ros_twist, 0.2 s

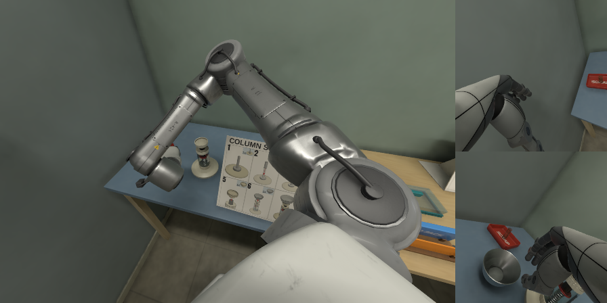R 596 -143 122, 35 -15 -92, 85 -37 38, 26, tips 15 31 133, 25 73 135, 7 73 135, -11 44 71. L 643 207 473, 0 0 -100, -100 0 0, 104, tips 9 10 133, 25 -112 135, 6 -113 135, -11 -113 131. Base. Head -39 44. Camera 120 -52 613, 55 -46 -70, -64 -77 0

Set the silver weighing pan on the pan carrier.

right_twist: {linear: {x: 0.010, y: 0.143, z: -0.105}, angular: {x: -0.17, y: -0.32, z: -0.16}}
right_gripper: {position: 0.026}
right_thumb: {thumb_x: -0.001, thumb_y: -0.015, thumb_z: 0.007}
right_index: {index_x: 0.000, index_y: 0.000, index_z: 0.000}
right_middle: {middle_x: 0.000, middle_y: 0.000, middle_z: 0.000}
right_ring: {ring_x: 0.000, ring_y: 0.000, ring_z: 0.000}
left_twist: {linear: {x: 0.001, y: 0.002, z: -0.001}, angular: {x: 0.00, y: 0.00, z: 0.00}}
left_gripper: {position: 0.104}
left_thumb: {thumb_x: 0.000, thumb_y: 0.000, thumb_z: 0.000}
left_index: {index_x: 0.000, index_y: 0.000, index_z: 0.000}
left_middle: {middle_x: 0.000, middle_y: 0.000, middle_z: 0.000}
left_ring: {ring_x: 0.000, ring_y: 0.000, ring_z: 0.000}
cmd_vel: {linear: {x: 0.000, y: 0.000}, angular: {z: 0.00}}
head: {pan: 0.00, tilt: 0.00}
